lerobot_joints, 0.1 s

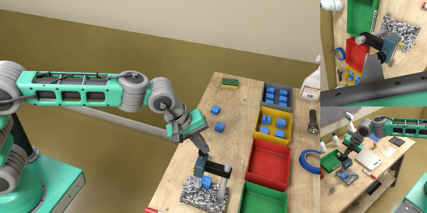R joints -29 7 16 81 -1 44 -91, 602 300 262, 46 26 -85, -74 -42 -53, 0. Torso joints 562. Camera 693 -268 886, -31 71 -63, 92 39 -1
{"j1.pos": -28.7, "j2.pos": 6.9, "j3.pos": 15.7, "j4.pos": 81.2, "j5.pos": -0.6, "j6.pos": 44.1, "j7.pos": -90.5, "grip.pos": 0, "t1.pos": 562.3}

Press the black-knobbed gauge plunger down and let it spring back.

{"j1.pos": -28.7, "j2.pos": 7.0, "j3.pos": 16.4, "j4.pos": 82.0, "j5.pos": -0.6, "j6.pos": 42.9, "j7.pos": -90.5, "grip.pos": 0, "t1.pos": 562.2}
